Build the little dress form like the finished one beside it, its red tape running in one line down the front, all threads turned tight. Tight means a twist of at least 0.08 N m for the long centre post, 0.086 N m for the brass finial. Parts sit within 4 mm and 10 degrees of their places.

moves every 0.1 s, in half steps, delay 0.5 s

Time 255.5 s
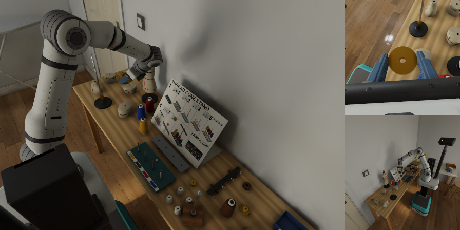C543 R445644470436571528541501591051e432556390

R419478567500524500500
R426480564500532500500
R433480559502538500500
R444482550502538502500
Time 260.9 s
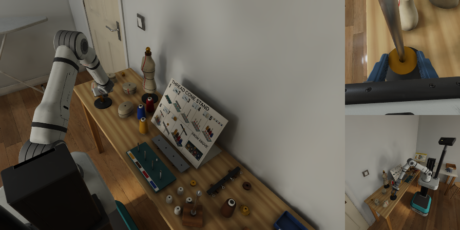C543 R397708517460571558583501555054e413587435

R508482485
R518464470
R531442454
R543432440500502500533
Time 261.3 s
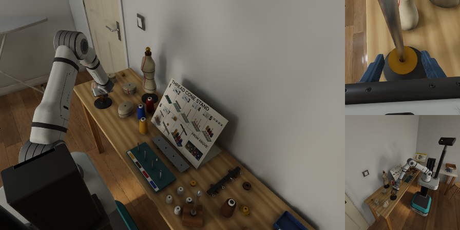C543 R397708517460571558583501555067e413587435

R550432433500506500500
R557440428498510498500
R562450422498512498500
R567462417496514497500
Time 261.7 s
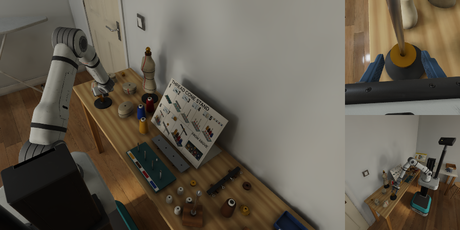C543 R401701511460571558583501555067e415579429

R571470417496516499500
R573478418496516499500
R573484416496514497500
R575488414494516497500
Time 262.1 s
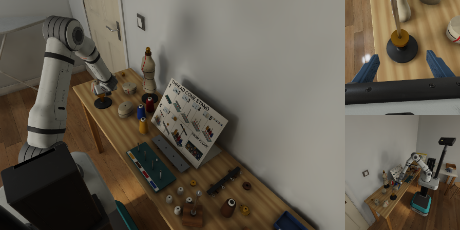C543 R413688495465571561587500550095e420566413

R575492414494516499500
R575496414496516499500
R575500414496516497500
R577500416496518497500
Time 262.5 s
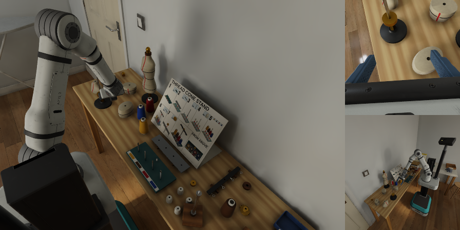C543 R428682477473573563592501539100e424558399

R577502416498518500500
R577504414498518500500
R575504414498518500500
R575506414498520498500
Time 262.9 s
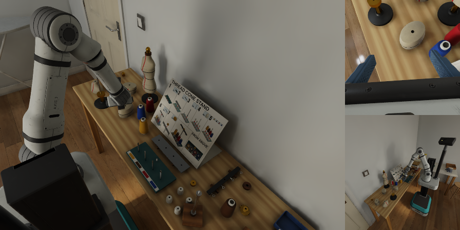C543 R444681459481575563596501528100e429554388

R577506414498520498500
R577508414498520500500
R577508414498522500500
R578508412500524500500
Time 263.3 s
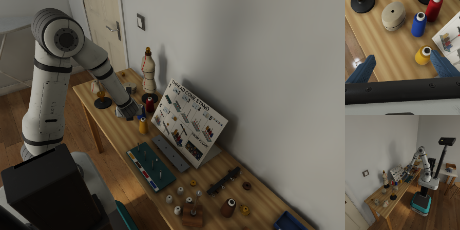C543 R460681440489576565599501515100e435552378

R578508412500524500500
R578510412502524498500
R577510414502526498500
R578510412502530498500
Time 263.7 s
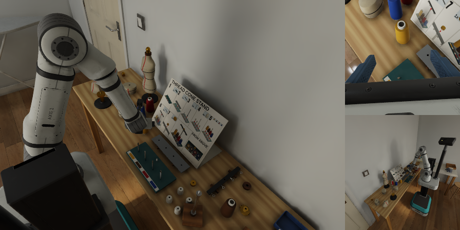C543 R476683422500576565600501500100e441553369

R580510413502532498500
R577510414502534498500
R575510418503536496500
R565508429503536496500
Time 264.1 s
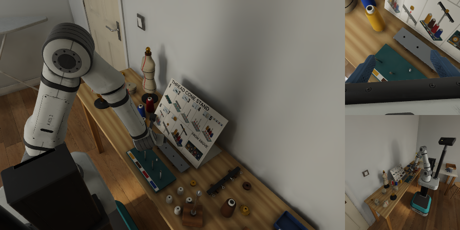C543 R492684403512575565598501482100e448555359

R551506445502532498500
R534506463502526498500
R519504481500516498500
R507500493500510498500
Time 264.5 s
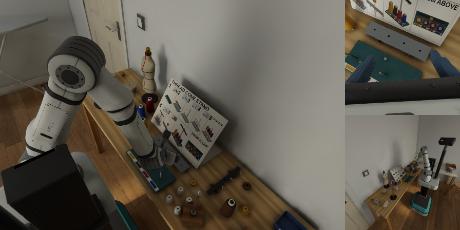C543 R509686384528573562591500458100e454558350

R502500498500504500500
R500500500
hold
hold
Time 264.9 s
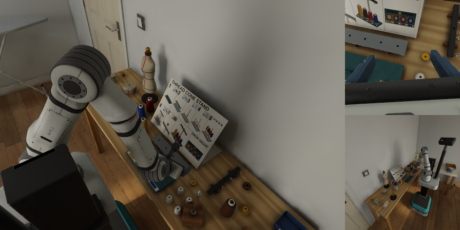C543 R517688375541571557581500442100e457560347

hold
hold
hold
R500498502
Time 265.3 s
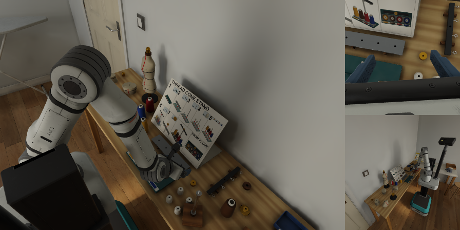C543 R517688375542571556580500440100e457560347

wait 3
B502500500
B506500500
B511500500
B518500500
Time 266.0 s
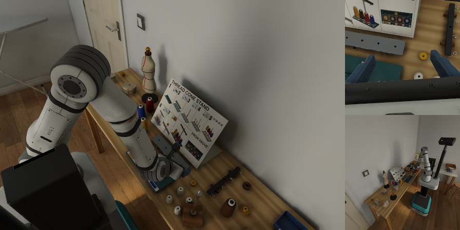C543 R517688376542571556580500441100e456560347

B524500500
R498500502 B529500500
B535500500
B541500500
